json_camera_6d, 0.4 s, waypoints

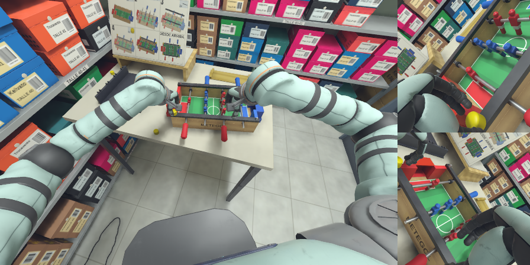R 111 -75 516, -2 57 82, -22 -80 56, 37, tips 12 15 105, 18 64 105, 3 65 106. L -98 -90 597, -2 57 82, -23 80 -56, 29, tips 13 -18 105, 18 -60 105, 4 -60 105. Base. Head -12 49. Camera 550, 2 -57 -82
{"right": {"position": [0.111, -0.075, 0.516], "rotation": [-0.975, 0.169, -0.142, -0.220, -0.801, 0.557], "gripper": 0.037, "thumb": [0.012, 0.015, 0.105], "index": [0.018, 0.064, 0.105], "middle": [0.003, 0.065, 0.106]}, "left": {"position": [-0.098, -0.090, 0.597], "rotation": [0.972, 0.202, -0.116, -0.232, 0.797, -0.558], "gripper": 0.029, "thumb": [0.013, -0.018, 0.105], "index": [0.018, -0.060, 0.105], "middle": [0.004, -0.060, 0.105]}, "base": [0.000, 0.000, 0.000], "head": [-0.201, 0.849]}

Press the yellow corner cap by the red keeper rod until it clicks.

{"right": {"position": [0.111, -0.075, 0.516], "rotation": [-0.975, 0.169, -0.142, -0.220, -0.801, 0.557], "gripper": 0.037, "thumb": [0.012, 0.014, 0.105], "index": [0.018, 0.065, 0.105], "middle": [0.003, 0.065, 0.105]}, "left": {"position": [-0.094, -0.111, 0.600], "rotation": [0.973, 0.202, -0.116, -0.232, 0.797, -0.558], "gripper": 0.029, "thumb": [0.013, -0.019, 0.105], "index": [0.018, -0.060, 0.105], "middle": [0.004, -0.060, 0.105]}, "base": [0.000, 0.000, 0.000], "head": [-0.201, 0.849]}
